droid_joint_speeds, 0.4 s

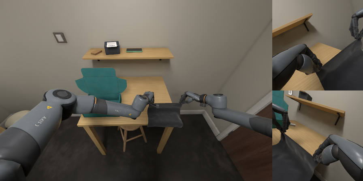R joints 42 75 -76 76 1 23 97, 635 -333 888, 14 40 -90, 91 31 28, 0, tips 16 40 124, 24 49 124, 6 52 127, -13 48 121. L joints 74 28 -102 83 8 -39 117, 633 -117 889, 21 -30 -93, -93 22 -28, 0, tips 13 -41 124, 24 -49 125, 6 -51 125, -13 -47 121. Torso joints 690. Base. Head 0 42. Camera 134 0 1451, 74 0 -67, 0 -100 0

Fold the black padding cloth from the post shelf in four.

[-0.37, 0.14, 0.31, 0.31, 0.12, -0.10, -0.26, 1.00, 0.000, 0.000, 0.000, 0.000, 0.000, 0.000, 0.000, 0.000, 0.000, 0.000, 0.000, 0.000, -0.10, 0.08, 0.02, 0.24, -0.22, -0.21, 0.09, 1.00, 0.000, 0.000, 0.000, 0.000, 0.000, 0.000, 0.000, 0.000, 0.000, 0.000, 0.000, 0.000, -0.003, 0.000, 0.000, 0.000, 0.00, 0.00]
